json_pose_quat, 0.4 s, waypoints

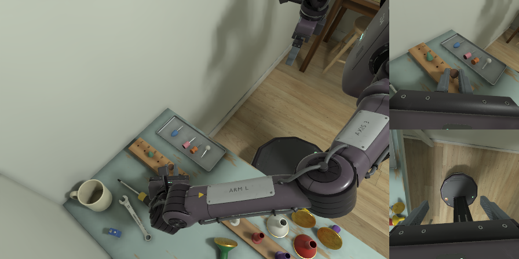R 304 46 1092, 0 0 -100, 0 -100 0, 110. L 506 519 897, 41 -71 -57, -87 -50 -1, 18. Camera 313 743 1611, 23 -46 -85, -89 -46 1
{"right": {"position": [0.304, 0.046, 1.092], "rotation": [0.001, 1.000, 0.000, -0.001], "gripper": 0.110}, "left": {"position": [0.506, 0.519, 0.897], "rotation": [0.229, 0.767, -0.445, 0.402], "gripper": 0.018}}

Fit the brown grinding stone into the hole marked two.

{"right": {"rotation": [0.001, 1.000, 0.000, 0.000]}, "left": {"position": [0.506, 0.518, 0.888], "rotation": [0.228, 0.768, -0.445, 0.400], "gripper": 0.000}}
